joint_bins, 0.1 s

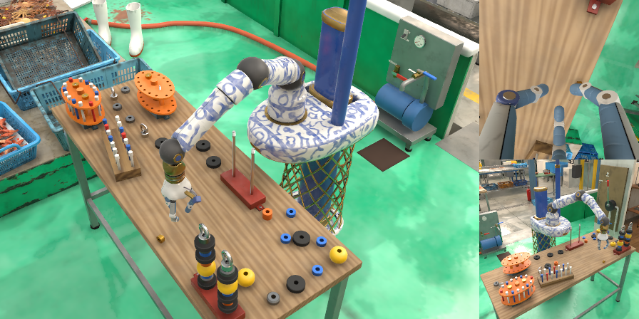R joints -30 55 -26 74 25 57 16, 613 148 125, 0 0 -100, 96 -28 0, 40, tips 0 -28 146, 24 14 146, -24 14 146. Torso joints 579. Base. Camera 1092 1147 1326, -43 -61 -67, -82 58 1

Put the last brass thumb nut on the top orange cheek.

132 138 126 113 131 134 141 71 128 128 128 128 128 128 128 128 128 128 128 128 128
